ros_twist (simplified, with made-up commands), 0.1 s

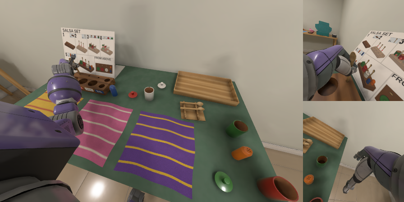R 476 -329 232, 0 0 -100, 100 0 0, 96, tips 15 -12 123, 21 106 124, 4 106 125, -13 107 122. L 488 775 104, 75 30 -59, 17 -95 -28, 0, tips 15 -43 123, 21 -52 125, 4 -50 124, -12 -50 121. Base. Head 28 48. Camera 168 37 450, 59 31 -74, 47 -88 0

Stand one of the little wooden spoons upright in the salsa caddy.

right_twist: {linear: {x: 0.000, y: 0.000, z: 0.000}, angular: {x: 0.00, y: 0.00, z: 0.00}}
right_gripper: {position: 0.096}
right_thumb: {thumb_x: 0.000, thumb_y: 0.000, thumb_z: 0.000}
right_index: {index_x: 0.000, index_y: 0.000, index_z: 0.000}
right_middle: {middle_x: 0.000, middle_y: 0.000, middle_z: 0.000}
right_ring: {ring_x: 0.000, ring_y: 0.000, ring_z: 0.000}
left_twist: {linear: {x: -0.006, y: -0.003, z: -0.013}, angular: {x: 0.00, y: 0.00, z: 0.00}}
left_gripper: {position: 0.000}
left_thumb: {thumb_x: 0.000, thumb_y: 0.000, thumb_z: 0.000}
left_index: {index_x: 0.000, index_y: 0.000, index_z: 0.000}
left_middle: {middle_x: 0.000, middle_y: 0.000, middle_z: 0.000}
left_ring: {ring_x: 0.000, ring_y: 0.000, ring_z: 0.000}
cmd_vel: {linear: {x: 0.000, y: 0.000}, angular: {z: 0.00}}
head: {pan: 0.00, tilt: 0.00}
